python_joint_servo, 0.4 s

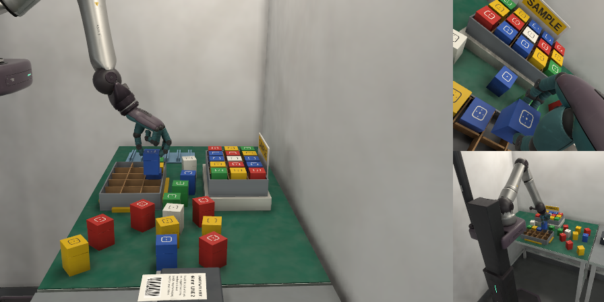R joints -7 57 -19 112 -32 -30 35, 534 -47 149, 0 0 -100, 100 1 0, 40, tips 15 19 124, 24 75 125, 7 75 125, -10 43 56, -22 42 51. Torso joints 878. Base. Camera 667 -1239 520, 7 95 -29, 100 -6 3
arm.servo_j([-0.122, 0.992, -0.337, 1.960, -0.562, -0.522, 0.609])
arm.gripper.move(0.040)
arm.move_thumb(0.015, 0.019, 0.124)
arm.move_index(0.024, 0.075, 0.125)
arm.move_middle(0.007, 0.075, 0.125)
arm.move_ring(-0.010, 0.043, 0.056)
arm.move_little(-0.022, 0.042, 0.051)
torso.move(0.878)
base.move(0.000, 0.000, 0.000)

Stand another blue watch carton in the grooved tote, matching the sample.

arm.servo_j([-0.129, 1.047, -0.344, 1.939, -0.524, -0.561, 0.591])
arm.gripper.move(0.025)
arm.move_thumb(0.015, 0.031, 0.122)
arm.move_index(0.023, 0.068, 0.124)
arm.move_middle(0.007, 0.068, 0.123)
